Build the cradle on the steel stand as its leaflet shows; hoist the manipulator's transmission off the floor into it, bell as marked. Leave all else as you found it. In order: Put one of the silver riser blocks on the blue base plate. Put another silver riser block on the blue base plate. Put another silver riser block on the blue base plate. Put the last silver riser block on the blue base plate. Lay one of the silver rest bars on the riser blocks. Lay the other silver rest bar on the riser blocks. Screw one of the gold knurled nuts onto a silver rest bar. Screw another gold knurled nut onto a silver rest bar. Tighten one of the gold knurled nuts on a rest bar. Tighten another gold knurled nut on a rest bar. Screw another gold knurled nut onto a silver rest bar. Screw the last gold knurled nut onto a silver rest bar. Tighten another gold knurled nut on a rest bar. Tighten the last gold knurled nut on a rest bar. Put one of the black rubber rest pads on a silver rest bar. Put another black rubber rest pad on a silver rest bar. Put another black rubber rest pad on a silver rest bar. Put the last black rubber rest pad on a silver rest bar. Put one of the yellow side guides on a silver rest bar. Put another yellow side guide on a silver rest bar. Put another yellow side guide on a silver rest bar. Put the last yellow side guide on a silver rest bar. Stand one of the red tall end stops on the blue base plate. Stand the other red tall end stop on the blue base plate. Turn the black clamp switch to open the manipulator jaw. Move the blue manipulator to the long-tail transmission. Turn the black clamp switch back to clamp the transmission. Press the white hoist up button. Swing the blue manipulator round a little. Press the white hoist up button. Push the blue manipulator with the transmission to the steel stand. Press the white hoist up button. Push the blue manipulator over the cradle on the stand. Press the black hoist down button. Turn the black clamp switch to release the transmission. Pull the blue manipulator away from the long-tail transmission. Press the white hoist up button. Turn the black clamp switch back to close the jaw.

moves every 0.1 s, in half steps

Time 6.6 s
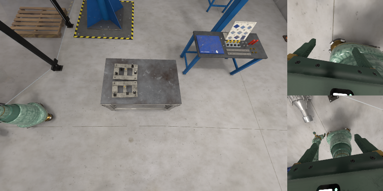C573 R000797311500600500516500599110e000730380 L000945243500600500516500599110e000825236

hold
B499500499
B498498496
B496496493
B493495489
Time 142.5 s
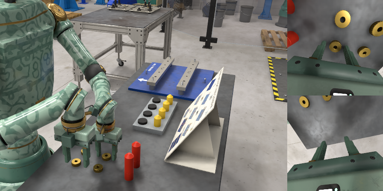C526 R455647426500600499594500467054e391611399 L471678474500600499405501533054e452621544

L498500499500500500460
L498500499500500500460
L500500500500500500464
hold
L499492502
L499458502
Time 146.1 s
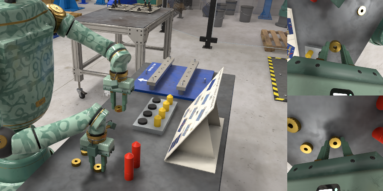C526 R466678457500600500595500468033e401629426 L481641502500600499405500532033e472605572

R500490500501500498490 L502498505
R500454500501500498490 L528498534
R498414499 L553498563e496504550
R499398502 L564500575500498500500e492504555
R502394501 L567500579e493500553
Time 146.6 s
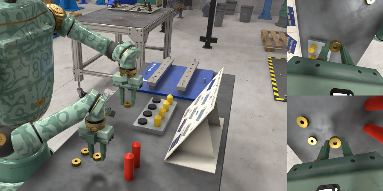C526 R466663457501600500595499468033e404624421 L491641514500600499405500532033e471606581

R508396501 L565498578e493500547
R519402505e558414464 L565498576
R545422511 L565500576
R573446515 L565498578
R593472520 L565498578
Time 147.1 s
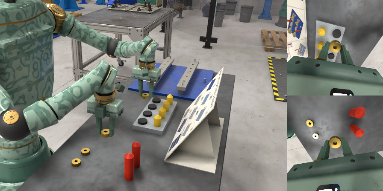C526 R476640459500600500595500468033e420606419 L510641535500600499405500532033e469605592

R600494523 L565500576
R600502523 L564498575e496500509
R593504520 L563498577
R555502512 L564498575
R518500504 L561496570
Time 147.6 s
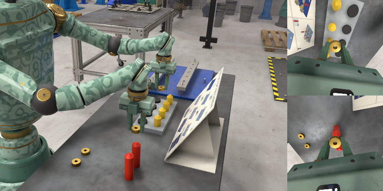C526 R500640465499600500595501468033e433599440 L528641557499600499405500532033e469604595

L536496541
hold
hold
L498498499503500499500
hold
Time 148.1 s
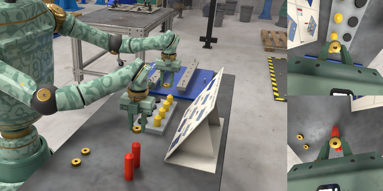C526 R500641465501600500595500468033e433599439 L533641562500600500405500532033e470602595

hold
hold
hold
R498498499 L501496498
hold
L498498499
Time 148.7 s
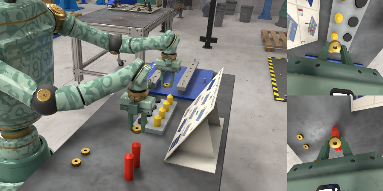C526 R500641465501600500595500468033e433600439 L533641562500600501405500532033e470602594

hold
hold
B500501500
B500505500
B501510500
B501516500
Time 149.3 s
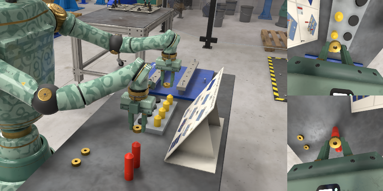C526 R501640466501600500595499468033e434600441 L533641564501600501405500532033e471602596

B501521500
B501526500
B502531501
B502536501
B502540500
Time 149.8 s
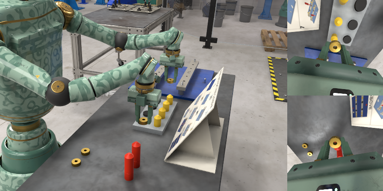C526 R507641481501600500595500468033e440600456 L539641579500600501405500532033e476602611

B502544500
B503549501
B503551501
B503554501
B503557501
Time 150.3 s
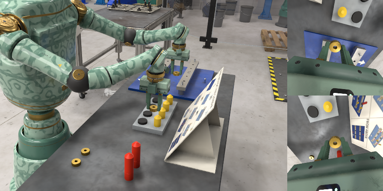C526 R517641507500600500595500468033e450600482 L549641605500600501405500531033e486602637

B503559500
B503561500
B503561501
B503562501
B503563501
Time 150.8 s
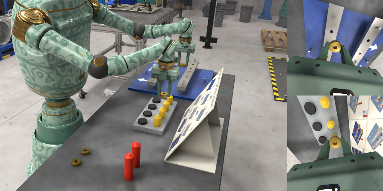C526 R530641540500600500595500469033e463600514 L562641637500600501405500531033e498602669

B504563501
B504562501
B503561501
B503559500
B503556500
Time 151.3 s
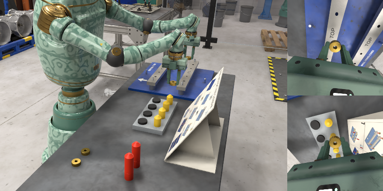C526 R542640572500600500595500469033e476600546 L574641670500600500405500531033e511602702

B503554501
B503551501
B502548501
B502545501
B502540500
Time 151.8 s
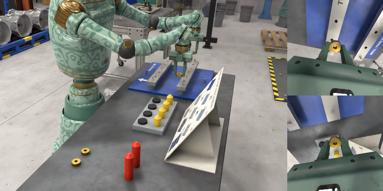C526 R553640599500600500595500469033e486600573 L584641697500600500405500531033e521602728

B502535500
B502531500
B501526500
B501521501
B501516501
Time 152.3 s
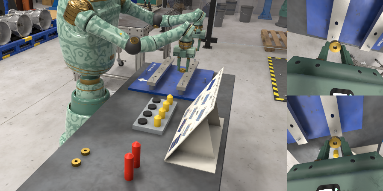C526 R558640614500600500595500469033e492600588 L590641712500600500405500531033e526602743

B501510500
B500505500
hold
hold
hold
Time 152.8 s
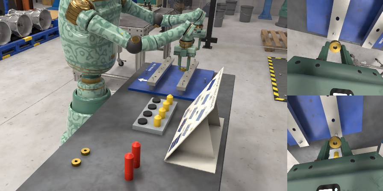C526 R559640617501600500595499469033e493600591 L591641715500600501405500530033e527602746

hold
R499526491 L502526490
R498554482 L504554482498500499500
R499560485 L504560482
R498546493 L503548493
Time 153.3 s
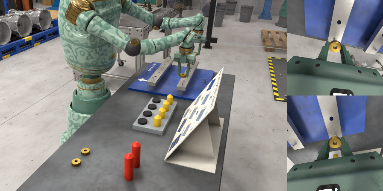C526 R560650614500600500595500469033e491603591 L592650712500600500405500530033e526606743

R498524499 L499526497
hold
hold
hold
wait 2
L499498502
